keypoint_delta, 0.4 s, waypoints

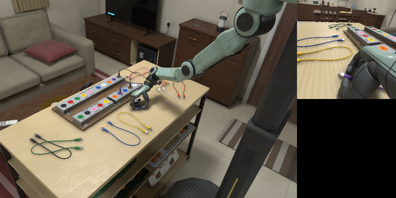R 28 934 1182, 11 87 -48, -96 -3 -28, 7, tips 24 38 127, 24 75 130, 8 52 90, -13 48 80. Base. Camera 931, 5 58 81, 100 -9 0

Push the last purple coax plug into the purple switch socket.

R500505499496499498505500501t498503502i500496501m500500499r500500500
